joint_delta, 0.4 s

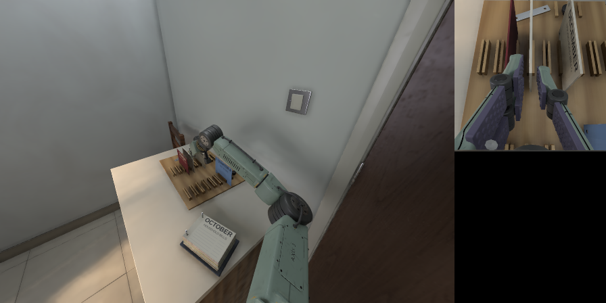R joints 22 80 -65 90 67 -68 16, 867 318 153, 50 56 -66, 74 -67 -1, 14. Torso joints 617. Base. Camera 245 18 551, 85 17 -50, 20 -98 0

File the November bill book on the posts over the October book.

R498498493497493509503500
